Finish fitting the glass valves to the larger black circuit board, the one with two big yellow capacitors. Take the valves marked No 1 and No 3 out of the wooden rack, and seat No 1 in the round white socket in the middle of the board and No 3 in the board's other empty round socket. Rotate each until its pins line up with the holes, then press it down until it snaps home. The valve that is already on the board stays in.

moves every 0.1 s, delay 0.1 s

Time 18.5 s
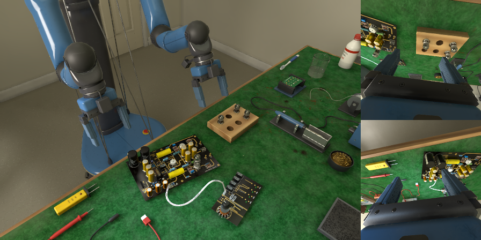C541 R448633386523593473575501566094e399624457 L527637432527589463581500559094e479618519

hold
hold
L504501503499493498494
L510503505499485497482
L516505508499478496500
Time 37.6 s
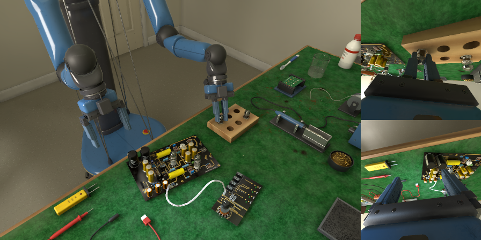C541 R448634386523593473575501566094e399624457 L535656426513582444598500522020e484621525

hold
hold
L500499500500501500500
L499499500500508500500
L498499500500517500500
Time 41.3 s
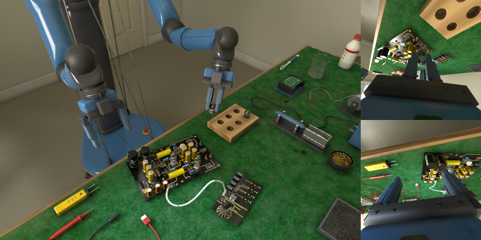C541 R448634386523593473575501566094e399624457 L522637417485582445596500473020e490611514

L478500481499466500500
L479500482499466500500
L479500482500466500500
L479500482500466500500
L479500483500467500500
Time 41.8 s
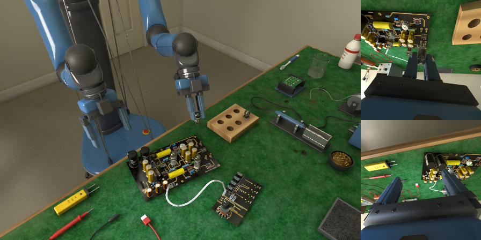C541 R448634386523593473575501566094e399624457 L510637407522582447593500537020e474614510

L483504487500470500500
L488508492500474500500
L491516495500480500500
L494523496500486501500
L497523498499490501500
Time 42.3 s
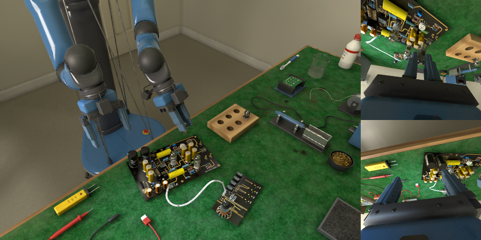C541 R448634386523593473575501566094e399624457 L502641401546582465562499579020e464606500

L499519500499493500500
L500511501
L500503501500499500500
hold
hold
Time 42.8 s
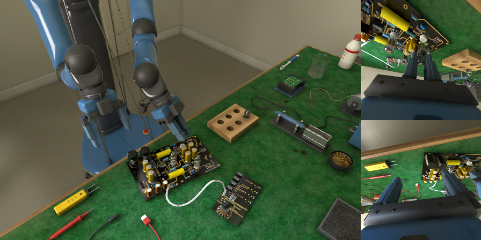C541 R448634386523593473575501566094e399624457 L501649400549582470552500585020e463603497

L500504500
L500508500
L499508500
L499506500
L500504500
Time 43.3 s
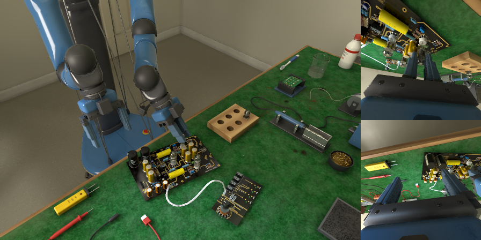C541 R448634386523593473575501566094e399624457 L501652400549582470552500585020e463603497

L500503500
hold
hold
hold
L500501501
L500504501
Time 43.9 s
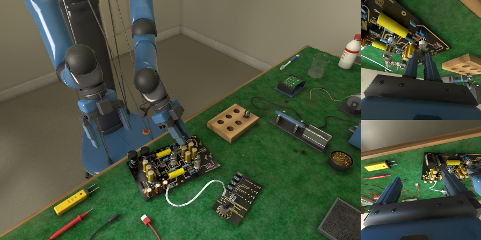C541 R448634386523593473575501566094e399624457 L501654400549582470552500585020e463603497

L500505500
L500507500
L500509500
L500512501
L500514501
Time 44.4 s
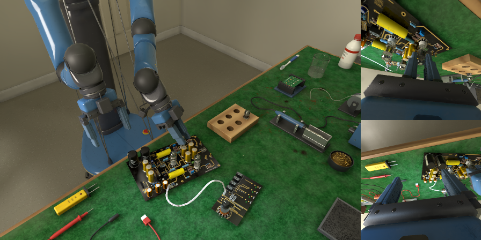C541 R448633386523593473575501566094e399624457 L501654400550581469552500585020e463603497

L500516501
L500518501
L501502499
L501502500
R501501498
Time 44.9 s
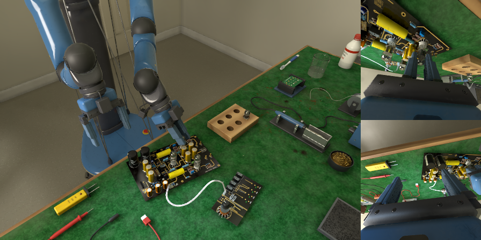C541 R448633386523593473575501566094e399624457 L501654400550581470552500585020e463602497

L500502500
hold
hold
L499502500501500501510
L499502501501500501506
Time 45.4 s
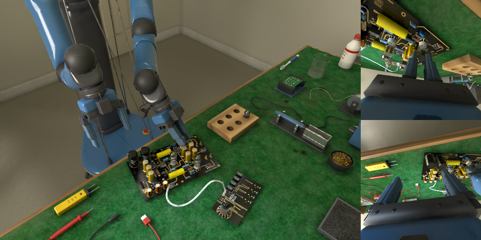C541 R448634386523593473575501566094e399624457 L501654400550581470552500585020e463603497

hold
hold
L500498500
L500489500
L500479501
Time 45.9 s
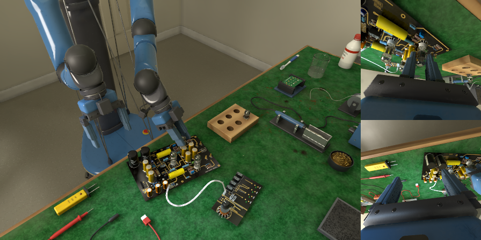C541 R448634386523593473575501566094e399624457 L501655400549582470552500585026e463603497

L500472503
L499468507500500500516
L495467518
L491469529500500500529
L490472534
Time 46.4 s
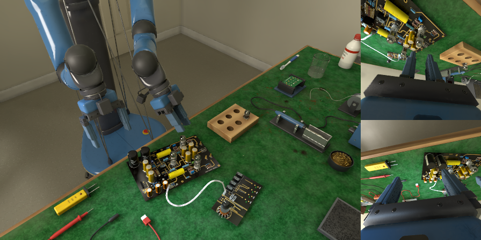C541 R448634386523593473575501566094e399624457 L500639404549582470552500585026e463606500

L491475532500500500521
L494481524
L496488516
L498495507
L499498502
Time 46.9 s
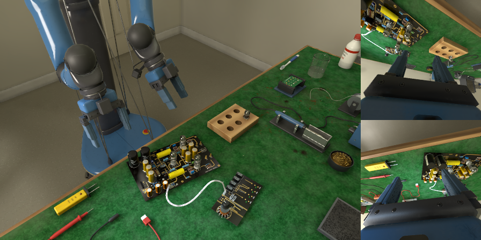C541 R448634386523593473575501566094e399624457 L496628419548582469553501585060e461615508

hold
L500500500
L500500500
hold
hold
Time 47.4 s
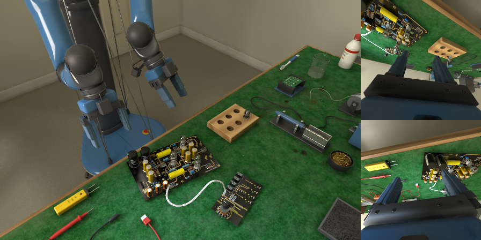C541 R448634386523593473575501566094e399624457 L496627419549582470552500585060e461615508

hold
hold
hold
hold
hold
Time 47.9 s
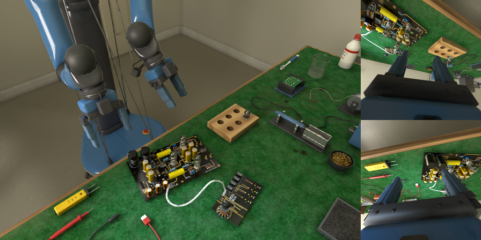C541 R448634386523593473575501566094e399624457 L496627419549582470552500585060e461615508

done
